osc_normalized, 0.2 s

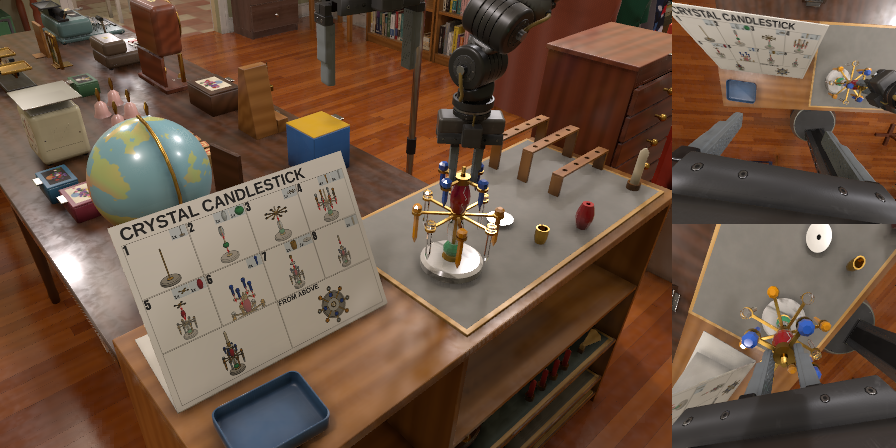R 546 10 219, 0 0 -100, -81 -58 0, 28. L 560 287 491, 0 0 -100, -34 -94 0, 110. Camera 132 850 728, 54 -63 -56, -76 -65 -1

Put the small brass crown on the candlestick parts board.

[-0.001, 0.003, 0.107, 0.000, 0.000, 0.000, 0.62, 0.000, 0.000, 0.000, 0.000, 0.000, 0.000, -1.00]
